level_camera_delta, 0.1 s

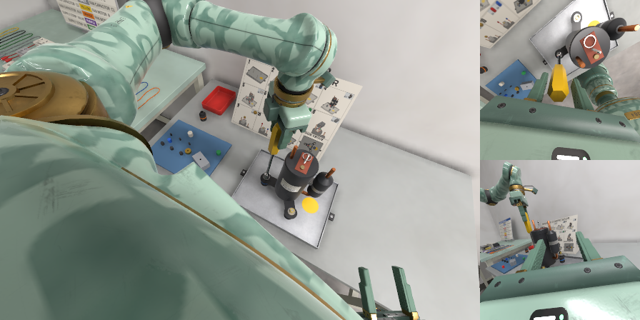R 289 450 -1, -3 -25 97, 100 -1 3, 60. L 95 369 291, -1 100 0, 23 0 -97, 45. Base. Head 44 59. Camera 665, 0 86 51, 100 0 0

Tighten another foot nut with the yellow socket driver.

R500500500 L500500499500445500500 B500500500 E499500
